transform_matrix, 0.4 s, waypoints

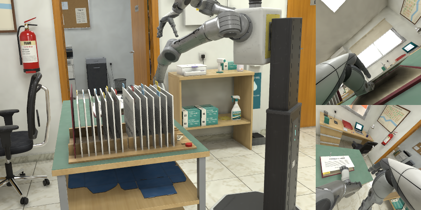R 557 75 1283, 0 0 -100, 100 0 0, 104, tips 9 -10 133, 25 112 135, 7 113 135, -11 113 131. L 780 236 907, 48 65 -59, -36 -47 -81, 6, tips 16 -33 134, 17 -65 135, 7 -47 76, -11 -43 69. Base. Camera -584 1764 1333, 57 -79 -23, -81 -58 -3
right matrix: 0.000 1.000 -0.002 0.557 1.000 0.000 -0.001 0.075 -0.001 -0.002 -1.000 1.283; gripper: 0.104; thumb: 0.009 -0.010 0.133; index: 0.025 0.112 0.135; middle: 0.007 0.113 0.135; ring: -0.011 0.113 0.131
left matrix: 0.800 -0.356 0.482 0.780 -0.600 -0.473 0.645 0.236 -0.002 -0.806 -0.592 0.907; gripper: 0.006; thumb: 0.016 -0.033 0.134; index: 0.017 -0.065 0.135; middle: 0.007 -0.047 0.076; ring: -0.011 -0.043 0.069
base: 0.000 0.000 0.000

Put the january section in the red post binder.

right matrix: 0.000 1.000 -0.001 0.557 1.000 0.000 -0.001 0.076 -0.001 -0.001 -1.000 1.284
left matrix: 0.798 -0.359 0.484 0.761 -0.603 -0.476 0.640 0.211 0.001 -0.803 -0.596 0.887; index: 0.017 -0.063 0.135; middle: 0.007 -0.047 0.081; ring: -0.011 -0.043 0.071
